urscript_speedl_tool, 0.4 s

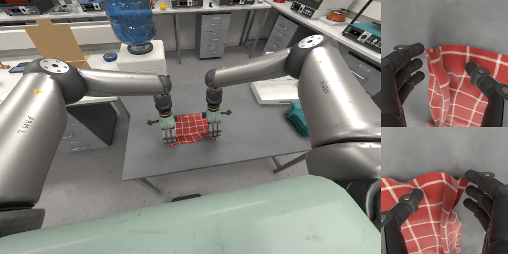R 122 613 398, 5 96 -27, 16 -27 -95, 60, tips 0 -40 145, 23 36 147, 0 38 147, -23 36 147. L -113 611 359, 4 96 -27, -15 27 95, 60, tips 0 39 145, 23 -36 147, 0 -39 147, -23 -37 147. Base. Head -10 55. Camera 1427, 0 82 57, 100 0 0

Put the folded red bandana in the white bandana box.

speedl(in_tool([0.000, 0.005, -0.003, 0.27, -0.02, 0.00]), a=5) # right
rq_move(122) # right
set_thumb([0.000, 0.000, 0.000]) # right
set_index([0.000, 0.000, 0.000]) # right
set_middle([0.000, 0.000, 0.000]) # right
set_ring([0.000, 0.000, 0.000]) # right
speedl(in_tool([-0.001, -0.003, -0.007, -0.28, 0.00, -0.02]), a=5) # left
rq_move(122) # left
set_thumb([0.000, 0.000, 0.000]) # left
set_index([0.000, 0.000, 0.000]) # left
set_middle([0.000, 0.000, 0.000]) # left
set_ring([0.000, 0.000, 0.000]) # left
set_base([0.000, 0.000, 0.000])
set_head([0.00, 0.00])
